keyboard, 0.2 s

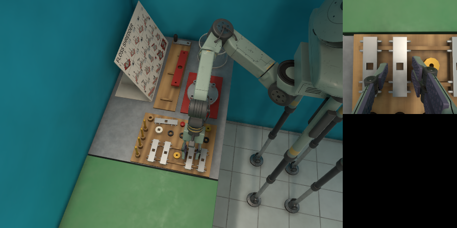R 82 1169 537, -8 94 -34, -98 0 22, 43. Base. Camera 2009, 0 84 54, 100 0 0

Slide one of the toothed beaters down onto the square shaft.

> f5 s2
